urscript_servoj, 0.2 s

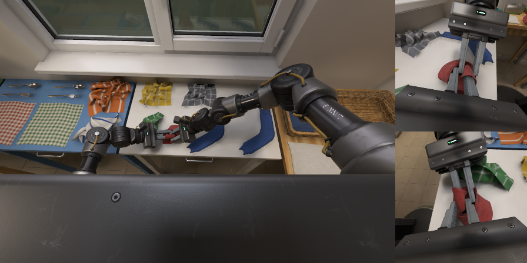R joints 68 5 -125 83 -8 -3 -125, 422 117 842, -4 71 -70, 97 20 15, 22. L joints 4 19 -3 84 -73 -6 171, 433 137 841, 26 -87 -43, -96 -19 -20, 14. Torso joints 864. Base. Head 0 64. Camera 112 1 1539, 43 0 -90, 0 -100 0
servoj([1.1826, 0.0877, -2.1750, 1.4484, -0.1330, -0.0497, -2.1742]) # right
rq_move(205) # right
servoj([0.0775, 0.3333, -0.0594, 1.4658, -1.2724, -0.1085, 2.9814]) # left
rq_move(224) # left
set_torso([0.864])
set_base([0.000, 0.000, 0.0000])
set_head([0.0012, 1.1207])

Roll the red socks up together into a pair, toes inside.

servoj([1.1833, 0.0884, -2.1746, 1.4500, -0.1337, -0.0512, -2.1733]) # right
servoj([0.0695, 0.3445, -0.0527, 1.4722, -1.2747, -0.0934, 2.9664]) # left
set_base([0.000, 0.000, 0.0004])
